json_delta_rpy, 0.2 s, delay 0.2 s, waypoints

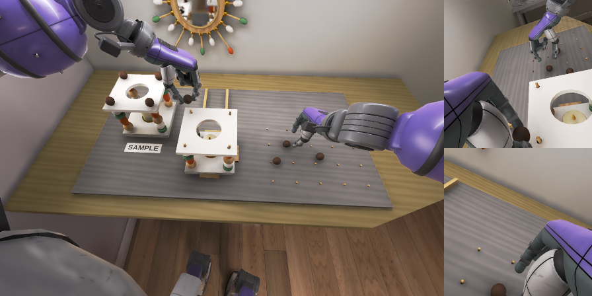R 498 -77 64, -3 17 -99, 98 18 0, 21, tips 15 22 125, 15 72 125, 6 43 74, -10 40 66. L 435 222 174, -13 -11 -98, -64 77 0, 8, tips 15 -30 124, 15 -62 125, 6 -45 63, -10 -43 55. Base. Head 20 59. Camera 145 23 493, 48 18 -86, 34 -94 0

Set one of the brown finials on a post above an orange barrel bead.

{"right": {"position": {"x": -0.2, "y": 0.2, "z": 0.2}, "grip": 0.21, "thumb": {"thumb_x": -0.3, "thumb_y": 0.4, "thumb_z": 0.2}, "index": {"index_x": 0.3, "index_y": 0.4, "index_z": -0.2}, "middle": {"middle_x": -0.1, "middle_y": 0.0, "middle_z": 0.4}, "ring": {"ring_x": 0.0, "ring_y": -0.3, "ring_z": -0.2}}, "left": {"position": {"x": -12.5, "y": -10.0, "z": -9.6}, "rotation": {"roll": 0.1, "pitch": -0.1, "yaw": 0.4}, "grip": 0.00, "thumb": {"thumb_x": 1.7, "thumb_y": -11.0, "thumb_z": -3.0}, "index": {"index_x": 1.5, "index_y": 8.9, "index_z": -3.0}, "middle": {"middle_x": 0.0, "middle_y": -0.1, "middle_z": 0.0}, "ring": {"ring_x": 0.0, "ring_y": -0.1, "ring_z": 0.0}}, "base": {"forward": 0.2, "left": 0.4, "turn_left": 0.0}, "head": {"pan": 0.0, "tilt": -0.1}}
